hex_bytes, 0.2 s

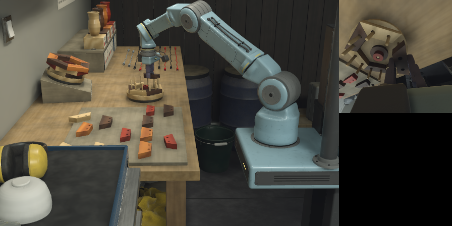R -92 514 1907, 1 100 0, 40 0 92, 23. Camera 603, 0 34 94, 100 0 0

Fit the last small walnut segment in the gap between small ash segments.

7FF7FE844800800800FFF
